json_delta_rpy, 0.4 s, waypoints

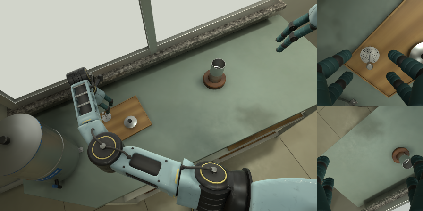R 474 37 421, 0 0 -100, 0 100 0, 112, tips 19 -66 131, 19 66 131, -19 66 131, -19 -66 131. L 329 712 94, 0 0 -100, -9 -100 0, 51, tips 19 33 131, 19 -34 131, -19 -35 131, -19 34 131. Base. Camera 22 300 864, 41 19 -89, 22 -97 -10

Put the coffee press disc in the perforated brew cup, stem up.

{"right": {"position": {"x": -0.1, "y": 0.1, "z": 0.0}, "ring": {"ring_x": 0.0, "ring_y": 0.1, "ring_z": 0.0}}, "left": {"position": {"x": 0.3, "y": -0.4, "z": -20.5}, "rotation": {"roll": 0.4, "pitch": -0.1, "yaw": 0.0}, "grip": 0.26, "thumb": {"thumb_x": 0.0, "thumb_y": -11.2, "thumb_z": -0.1}, "index": {"index_x": 0.0, "index_y": 12.0, "index_z": 0.0}, "middle": {"middle_x": 0.0, "middle_y": 11.4, "middle_z": 0.0}, "ring": {"ring_x": 0.0, "ring_y": -11.8, "ring_z": 0.0}}, "base": {"forward": 0.0, "left": -0.1, "turn_left": 0.0}}
